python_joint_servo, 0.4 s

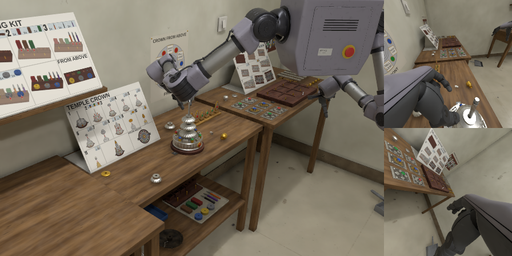R joints -34 8 138 149 63 -155, 308 -283 188, 12 -38 -92, 92 -30 25, 96, tips 15 -12 123, 26 105 124, 5 106 125, -16 106 122, -40 102 103. L joints 1 48 93 89 -81 -28, 391 397 198, -36 -34 -87, -78 63 8, 31, tips 14 -12 124, 23 -73 126, 5 -44 69, -11 -40 62, -28 -39 54. Torso joints 660. Base. Camera -1170 741 888, 87 -21 -45, -21 -98 5
right.servo_j([-0.600, 0.140, 2.402, 2.600, 1.101, -2.704])
right.gripper.move(0.096)
right.move_thumb(0.015, -0.012, 0.123)
right.move_index(0.026, 0.105, 0.124)
right.move_middle(0.005, 0.106, 0.125)
right.move_ring(-0.016, 0.106, 0.122)
right.move_little(-0.040, 0.102, 0.103)
left.servo_j([0.021, 0.841, 1.615, 1.550, -1.409, -0.493])
left.gripper.move(0.031)
left.move_thumb(0.014, -0.012, 0.124)
left.move_index(0.023, -0.073, 0.126)
left.move_middle(0.005, -0.044, 0.069)
left.move_ring(-0.011, -0.040, 0.062)
left.move_little(-0.028, -0.039, 0.054)
torso.move(0.660)
base.move(0.000, 0.000, 0.000)

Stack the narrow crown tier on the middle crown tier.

left.servo_j([-0.139, 0.894, 1.808, 1.364, -1.000, 0.065])
left.move_thumb(0.015, -0.014, 0.124)
left.move_index(0.023, -0.076, 0.125)
left.move_middle(0.005, -0.044, 0.074)
left.move_ring(-0.011, -0.040, 0.066)
left.move_little(-0.027, -0.038, 0.059)
